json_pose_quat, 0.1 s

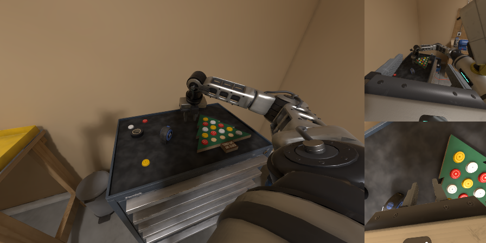R 458 -431 72, 27 -15 -95, -53 -84 -2, 37. L 352 99 470, -9 -98 -18, -96 13 -25, 110. Base. Head -42 34. Camera 105 -59 402, 61 -55 -56, -67 -74 0
{"right": {"position": [0.458, -0.431, 0.072], "rotation": [0.033, 0.949, -0.277, 0.150], "gripper": 0.037}, "left": {"position": [0.352, 0.099, 0.470], "rotation": [0.414, 0.443, -0.627, 0.489], "gripper": 0.110}, "base": [0.000, 0.000, 0.000], "head": [-0.736, 0.599]}

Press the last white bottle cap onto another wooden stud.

{"right": {"position": [0.497, -0.395, 0.072], "rotation": [0.027, 0.960, -0.229, 0.162]}}
